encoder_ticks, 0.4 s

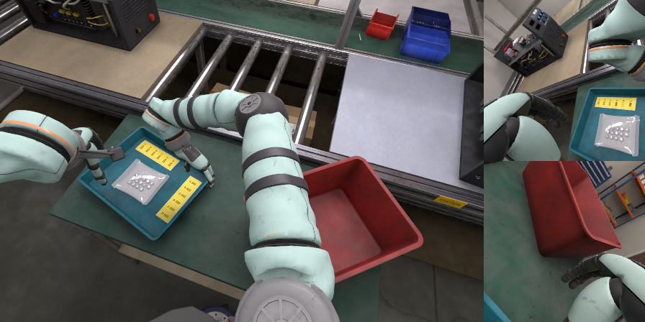R joints 90 46 -103 72 -104 120 -35, 469 -242 139, -8 13 -99, -87 -49 0, 72, tips 13 -3 105, 18 81 106, 3 82 105. L joints 124 33 -93 104 104 -87 124, 459 -59 346, 1 1 -100, -100 5 0, 71, tips 13 3 105, 18 -81 106, 3 -82 105. Torso joints 255. Camera 93 -184 774, 49 -25 -84, -43 -90 2
3075,2568,879,2865,862,3418,1649,72,13,-3,105,18,81,106,3,82,105,3462,2420,990,3231,3229,1055,3462,71,13,3,105,18,-81,106,3,-82,105,255

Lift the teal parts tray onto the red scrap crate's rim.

3064,2543,889,2858,865,3409,1673,43,13,12,105,18,69,106,3,72,105,3306,2478,986,3239,3015,1171,3246,43,13,-12,105,18,-69,106,3,-72,105,255
